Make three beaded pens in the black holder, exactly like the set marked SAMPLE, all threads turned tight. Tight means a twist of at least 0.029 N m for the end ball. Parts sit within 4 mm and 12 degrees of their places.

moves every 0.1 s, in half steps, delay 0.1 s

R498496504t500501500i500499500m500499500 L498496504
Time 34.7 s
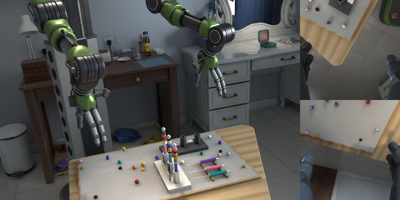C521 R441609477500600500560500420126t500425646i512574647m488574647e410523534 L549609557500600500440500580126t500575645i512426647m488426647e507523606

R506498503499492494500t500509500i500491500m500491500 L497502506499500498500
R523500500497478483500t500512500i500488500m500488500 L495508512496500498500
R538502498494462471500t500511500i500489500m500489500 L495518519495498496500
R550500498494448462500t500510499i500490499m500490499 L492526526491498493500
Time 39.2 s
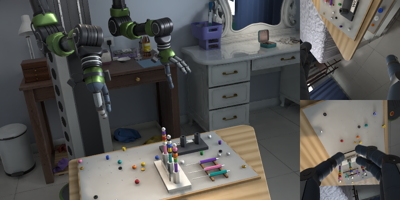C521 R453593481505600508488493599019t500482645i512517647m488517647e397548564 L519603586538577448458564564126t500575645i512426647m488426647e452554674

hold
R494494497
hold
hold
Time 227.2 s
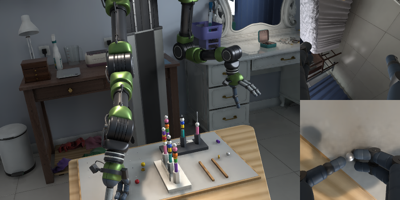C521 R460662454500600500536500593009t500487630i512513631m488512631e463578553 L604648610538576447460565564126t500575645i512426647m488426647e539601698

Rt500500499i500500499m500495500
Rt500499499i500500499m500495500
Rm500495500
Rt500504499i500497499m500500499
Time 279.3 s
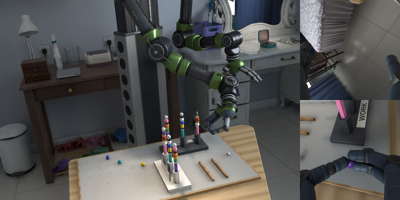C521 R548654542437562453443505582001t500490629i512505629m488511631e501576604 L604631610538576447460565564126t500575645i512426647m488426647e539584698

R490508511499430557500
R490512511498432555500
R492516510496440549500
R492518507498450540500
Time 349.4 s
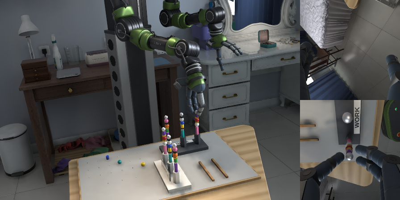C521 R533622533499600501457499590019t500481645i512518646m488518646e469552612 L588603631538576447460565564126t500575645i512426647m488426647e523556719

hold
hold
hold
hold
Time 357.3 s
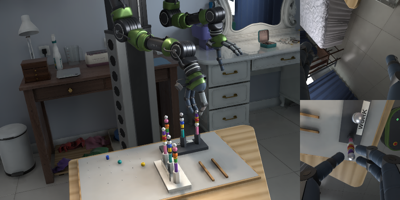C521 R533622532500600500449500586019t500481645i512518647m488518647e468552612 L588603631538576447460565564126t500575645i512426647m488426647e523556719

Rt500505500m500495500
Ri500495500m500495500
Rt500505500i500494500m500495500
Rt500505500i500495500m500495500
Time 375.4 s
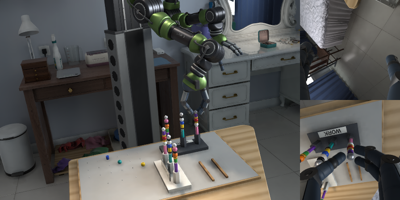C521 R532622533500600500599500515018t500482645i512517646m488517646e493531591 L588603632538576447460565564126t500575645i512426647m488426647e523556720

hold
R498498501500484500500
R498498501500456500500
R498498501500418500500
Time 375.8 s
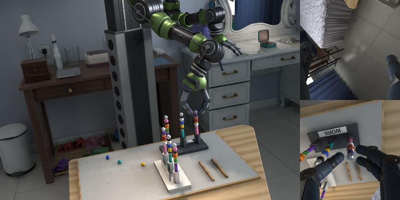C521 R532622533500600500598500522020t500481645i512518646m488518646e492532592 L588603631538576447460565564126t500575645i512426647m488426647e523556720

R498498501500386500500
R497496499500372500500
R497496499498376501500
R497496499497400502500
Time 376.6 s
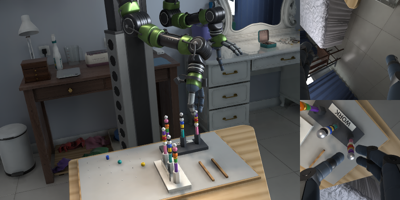C521 R532622532500600500545500589020t500481645i512518646m488518646e479546606 L588603631538576447460565564126t500575645i512426647m488426647e523556719

R499498503500500500500
hold
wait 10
Rt500504500i500496500m500495500
hold
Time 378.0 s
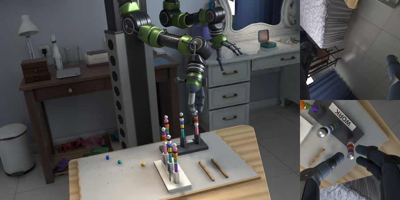C521 R532622532500600500545500589018t500482645i512517646m488517647e479546606 L588603632538576447460565564126t500575645i512426647m488426647e523556719

Rt500504500i500495500m500495500
Rt500504500i500495500m500495500
Rt500504500i500495500m500495500
Rt500504500i500495500m500495500
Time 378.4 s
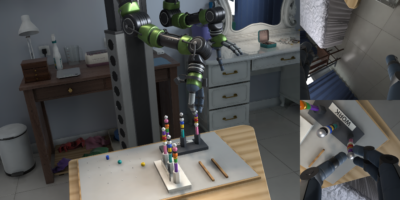C521 R532622532500600500545500589009t500486645i512512646m488512647e479546606 L588603632538576447460565564126t500575645i512426647m488426647e523556719

Rt500504500i500495500m500495500
Rt500499500i500500499m500495500
Rt500502499i500498499m500498499
Rt500506497i500496498m500497498
Ri500496499m500499499
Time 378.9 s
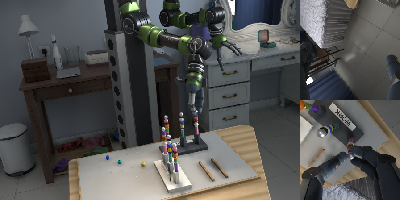C521 R532622532500600500545500589004t500487645i512510646m488508647e479546606 L588603632538576447460565564126t500575645i512426647m488426647e523556719

Rt500505498m500498499
R498498501500504500500m500497499
R497498502502518499500
R497498502502530499500
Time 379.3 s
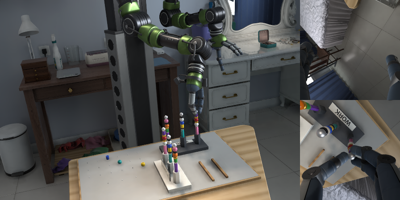C521 R532622532500600500545500589003t500489645i512509647m488508647e480546606 L588603632538576447460565564126t500575645i512426647m488426647e523556719

R498500501500540500500
R498498501500538500500
R498498501500528500500
hold
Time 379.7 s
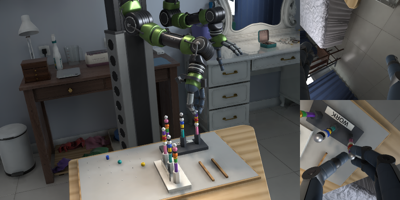C521 R532622532500600500561500579003t500489645i512509646m488508647e482544603 L588603631538576447460565564126t500575645i512426647m488426647e523556719

hold
Rm500496498
Ri500496498
Rt500505498
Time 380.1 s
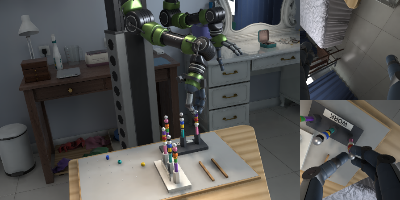C521 R532622532500600500565500576003t500489645i512509646m488508647e483543603 L588603632538576447460565564126t500575645i512426647m488426647e523556720

hold
hold
Rm500496498
hold
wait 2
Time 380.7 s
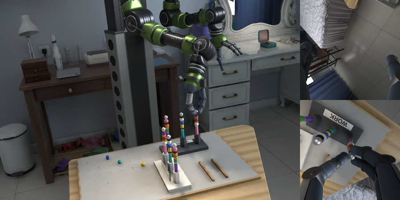C521 R532622532500600500565500576002t500489645i512509646m488508646e483543603 L588603631538576447460565564126t500575645i512426647m488426647e523556719

R497498502500512500500m500495498
R497498502500522500500t500506498i500496498
R497498502500522500500
hold
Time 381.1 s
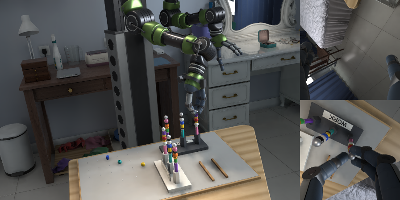C521 R532622532500600500571500571002t500490645i512509646m488508646e484542602 L588603632538576447460565564126t500575645i512426647m488426647e523556719

hold
R499498503
hold
hold
hold
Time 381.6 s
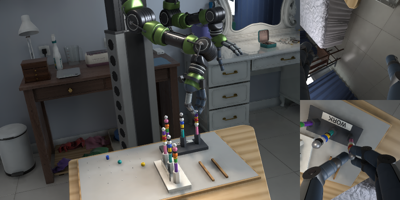C521 R532622532500600500573500569002t500490645i512509646m488508646e484542601 L588603632538576447460565564126t500575645i512426647m488426647e523556720

hold
hold
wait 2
R497498502500512500500
R497498502500522500500
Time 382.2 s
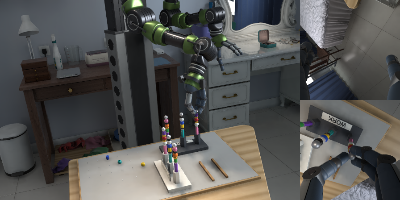C521 R532622532500600500573500569002t500490645i512509646m488508646e484542601 L588603632538576447460565564126t500575645i512426647m488426647e523556719

R497498502500522500500
R498498501
hold
hold
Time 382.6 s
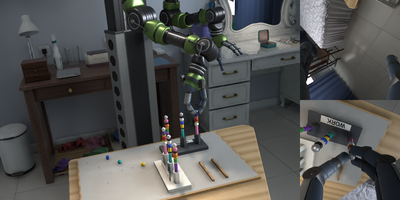C521 R532622532500600500579500561001t500490645i512509646m488508646e486540600 L588603631538576447460565564126t500575645i512426647m488426647e523556719

Rt500503499i500497499m500497499
hold
hold
hold
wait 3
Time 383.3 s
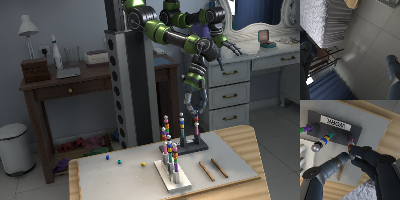C521 R532622532500600500579500561002t500489645i512509646m488509646e486540600 L588603632538576447460565564126t500575645i512426647m488426647e523556720

Ri500497499
Rt500501499i500499500m500499499
Rt500496500i500504500m500504500
Rt500493500i500508500m500508500
Rt500493501i500508500m500508500
Ri500507501m500508500
R498498501500498500500i500503501m500503501
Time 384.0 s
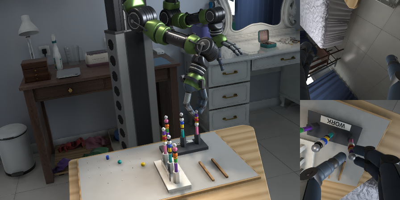C521 R532622532500600500579500561016t500483645i512516646m488516646e486540600 L588603632538576447460565564126t500575645i512426647m488426647e523556719

R498498501500478500500m500501500
R500500500500454500500
R500500500500424500500
R500498500499400498500
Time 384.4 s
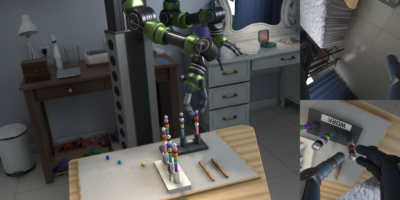C521 R532622532500600501571499571019t500482646i512518647m488518646e483543602 L588603631538576447460565564126t500575645i512426647m488426647e523556719

R500498500499384498500
R500498500497374499500
R500498500497372499500
R500498500497374499500
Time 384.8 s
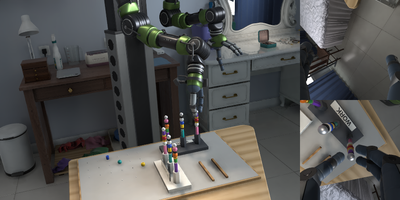C521 R533623532500600502526498596019t500482646i512518647m488518646e477548608 L588603632538576447460565564126t500575645i512426647m488426647e523556719

R500498500496386498500
R499496498496402498500
R499496498496432498500
hold
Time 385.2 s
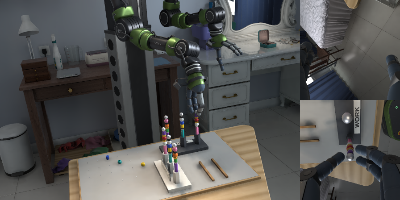C521 R533623532499600501460499591019t500482646i512518647m488518646e469552612 L588603631538576447460565564126t500575645i512426647m488426647e523556719

hold
hold
hold
hold
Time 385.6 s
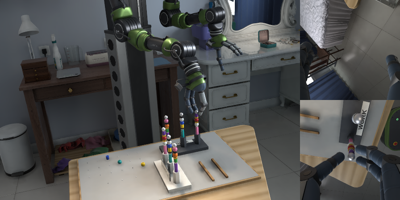C521 R533622532500600500450500586019t500482646i512518647m488518646e468552612 L588603631538576447460565564126t500575645i512426647m488426647e523556719

Rt500503500i500496500m500497500
Rt500505500i500494500m500496500
Rt500505500m500496500
Rt500505500i500494500m500496500
Rt500505500i500494500m500496500
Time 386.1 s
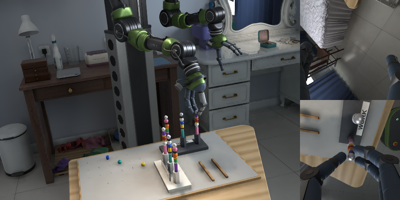C521 R533622532500600500450500586010t500486646i512513647m488514646e468552612 L588603631538576447460565564126t500575645i512426647m488426647e523556719

Rt500505500i500494500m500496500
Rt500501500i500494499m500495500
Rt500502499i500498499m500498500
Rt500506497i500497498m500496498
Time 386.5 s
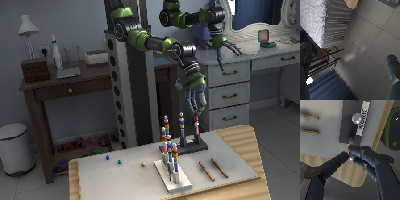C521 R533622532500600500450500586003t500489646i512508647m488511647e468552612 L588603632538576447460565564126t500575645i512426647m488426647e523556719

Rt500508497i500497498
Rt500508497i500495498m500495498
R498498501500510500500
R498498501500522500500m500494498
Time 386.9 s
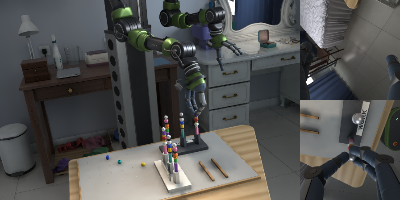C521 R533622532500600500450500586001t500491645i512507646m488511647e468552612 L588603631538576447460565564126t500575645i512426647m488426647e523556719

R498498501500542500500
R497498502500560500500
R497498502500580500500t500505498i500498499
R497498502500598500500t500504499i500499500m500495498
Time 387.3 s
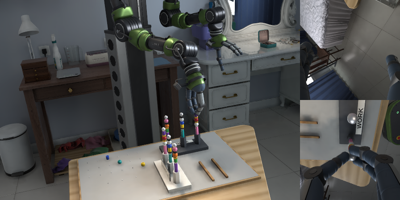C521 R533623532500600501470499595001t500491645i512506646m488511647e470551611 L588603631538576447460565564126t500575645i512426647m488426647e523556719

R498498501500616500500i500498499m500496499
R498498501498630501500t500504498
R497498499498640501500t500505497i500498499m500496498
R497496499499642503500t500506498m500494498
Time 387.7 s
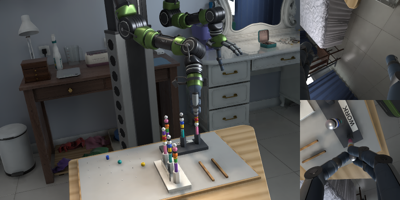C521 R532623532501600501529498596000t500491645i512504645m488512647e478547607 L588603631538576447460565564126t500575645i512426647m488426647e523556719

R496496500499632503500t500505498
R497494502499614503500m500495498
R498494504499588503500t500505498i500498500
R497494502499566503500
